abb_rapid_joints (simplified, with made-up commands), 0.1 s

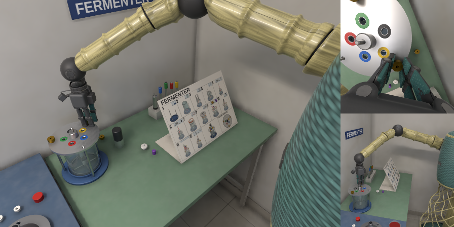R joints 106 8 44 66 -53 -61 13, 916 -17 205, -1 -1 -100, 47 -88 0, 23. Torso joints 749. Base. Camera 208 408 784, 46 -66 -59, -83 -56 -2
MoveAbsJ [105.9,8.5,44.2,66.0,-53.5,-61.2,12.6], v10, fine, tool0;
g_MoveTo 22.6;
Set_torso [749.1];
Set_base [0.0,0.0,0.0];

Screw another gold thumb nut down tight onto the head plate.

MoveAbsJ [107.7,6.5,39.9,65.6,-48.3,-58.8,37.4], v200, fine, tool0;
g_MoveTo 18.3;
Set_base [-0.1,0.0,0.0];
